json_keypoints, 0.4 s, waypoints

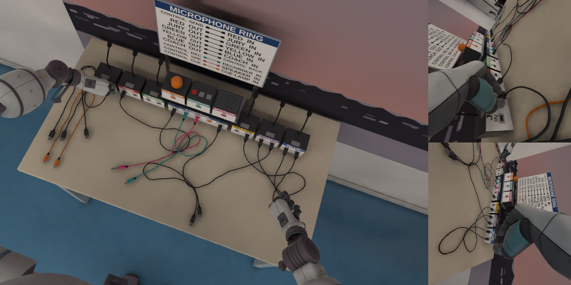R 557 -439 216, 62 -35 -70, 49 87 0, 11, tips 22 36 153, 23 80 155, 9 54 93. L 799 399 47, 47 -5 -88, -10 99 -10, 0, tips 20 -43 152, 26 -72 154, 8 -56 78. Base. Camera 218 -181 1477, 34 5 -94, 34 -94 7
{"right": {"points": [482.4, -397.5, 301.0, 549.1, -452.6, 216.4, 564.2, -425.6, 216.4], "thumb": [21.5, 36.0, 152.8], "index": [23.1, 80.3, 154.8], "middle": [9.0, 54.4, 92.8]}, "left": {"points": [742.7, 404.7, 153.0, 798.3, 409.2, 46.3, 800.3, 389.2, 48.4], "thumb": [20.1, -43.2, 152.4], "index": [25.9, -71.9, 154.0], "middle": [8.4, -55.6, 78.3]}, "base": [0.0, 0.0, 0.000]}

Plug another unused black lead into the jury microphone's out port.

{"right": {"points": [484.4, -397.5, 300.0, 550.9, -452.7, 215.2, 566.1, -425.5, 215.3], "thumb": [21.7, 35.8, 152.9], "index": [23.0, 80.2, 154.7], "middle": [9.0, 54.4, 93.0]}, "left": {"points": [745.2, 404.6, 151.7, 801.3, 408.9, 45.2, 803.2, 389.1, 47.3], "thumb": [24.2, -67.5, 143.4], "index": [28.5, -49.3, 144.9], "middle": [8.4, -55.6, 78.2]}, "base": [0.1, 0.0, 0.000]}
